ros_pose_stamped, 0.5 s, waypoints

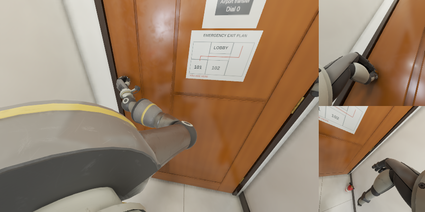R 475 74 1311, 0 0 -100, 100 0 0, 81, tips 13 -10 103, 18 89 104, 3 90 105, -11 90 102, -24 88 86. L 374 749 1136, 71 71 0, 61 -60 -52, 2, tips 13 -33 104, 17 -47 105, 4 -47 105, -10 -46 102, -23 -41 92. Camera 144 73 1386, 47 69 -54, 83 -56 0
right_pose: {position: {x: 0.4748, y: 0.0744, z: 1.3109}, orientation: {x: -0.708, y: -0.707, z: 0.000, w: 0.000}}
right_gripper: {position: 0.0806}
right_thumb: {thumb_x: 0.0125, thumb_y: -0.0103, thumb_z: 0.1033}
right_index: {index_x: 0.0178, index_y: 0.0890, index_z: 0.1043}
right_middle: {middle_x: 0.0033, middle_y: 0.0896, middle_z: 0.1053}
right_ring: {ring_x: -0.0106, ring_y: 0.0899, ring_z: 0.1022}
right_little: {little_x: -0.0237, little_y: 0.0878, little_z: 0.0858}
left_pose: {position: {x: 0.3744, y: 0.7486, z: 1.1361}, orientation: {x: -0.700, y: -0.084, z: -0.557, w: 0.439}}
left_gripper: {position: 0.0017}
left_thumb: {thumb_x: 0.0135, thumb_y: -0.0326, thumb_z: 0.1039}
left_index: {index_x: 0.0170, index_y: -0.0472, index_z: 0.1055}
left_middle: {middle_x: 0.0035, middle_y: -0.0466, middle_z: 0.1053}
left_ring: {ring_x: -0.0101, ring_y: -0.0463, ring_z: 0.1021}
left_little: {little_x: -0.0232, little_y: -0.0410, little_z: 0.0921}

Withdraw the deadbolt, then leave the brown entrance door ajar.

right_pose: {position: {x: 0.4746, y: 0.0745, z: 1.3111}, orientation: {x: -0.708, y: -0.707, z: 0.000, w: 0.000}}
left_pose: {position: {x: 0.3712, y: 0.7518, z: 1.1372}, orientation: {x: -0.650, y: -0.280, z: -0.657, w: 0.259}}
left_gripper: {position: 0.0000}
left_thumb: {thumb_x: 0.0166, thumb_y: -0.0636, thumb_z: 0.0859}
left_index: {index_x: 0.0166, index_y: -0.0276, index_z: 0.0955}
left_middle: {middle_x: 0.0041, middle_y: -0.0349, middle_z: 0.0994}
left_ring: {ring_x: -0.0098, ring_y: -0.0423, ring_z: 0.1001}
left_little: {little_x: -0.0233, little_y: -0.0409, little_z: 0.0921}
